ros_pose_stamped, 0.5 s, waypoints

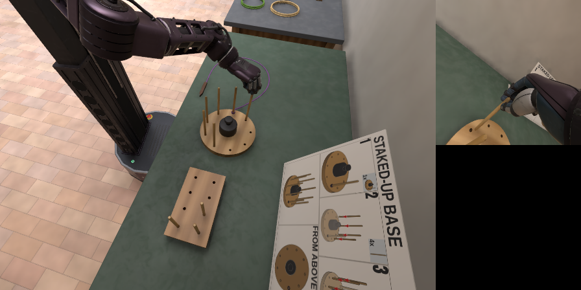R 586 -212 171, 25 -8 -97, 92 -29 26, 0, tips 12 35 104, 20 49 106, 6 44 105, -9 34 51, -18 34 47. Base. Camera 529 -703 628, -5 51 -86, 99 11 1
pose: {position: {x: 0.5858, y: -0.2123, z: 0.1710}, orientation: {x: 0.800, y: 0.586, z: 0.077, w: 0.105}}
gripper: {position: 0.0000}
thumb: {thumb_x: 0.0123, thumb_y: 0.0347, thumb_z: 0.1045}
index: {index_x: 0.0204, index_y: 0.0486, index_z: 0.1058}
middle: {middle_x: 0.0056, middle_y: 0.0436, middle_z: 0.1048}
ring: {ring_x: -0.0088, ring_y: 0.0341, ring_z: 0.0514}
little: {little_x: -0.0179, little_y: 0.0336, little_z: 0.0466}
base: {forward: 0.0000, left: 0.0000, turn_left: 0.000}

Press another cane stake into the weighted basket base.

pose: {position: {x: 0.5868, y: -0.2051, z: 0.1618}, orientation: {x: 0.800, y: 0.586, z: 0.077, w: 0.105}}
thumb: {thumb_x: 0.0126, thumb_y: 0.0397, thumb_z: 0.1029}
index: {index_x: 0.0195, index_y: 0.0448, index_z: 0.1047}
middle: {middle_x: 0.0055, middle_y: 0.0426, middle_z: 0.1043}
ring: {ring_x: -0.0089, ring_y: 0.0341, ring_z: 0.0511}
little: {little_x: -0.0175, little_y: 0.0337, little_z: 0.0467}
base: {forward: -0.0001, left: -0.0001, turn_left: 0.000}
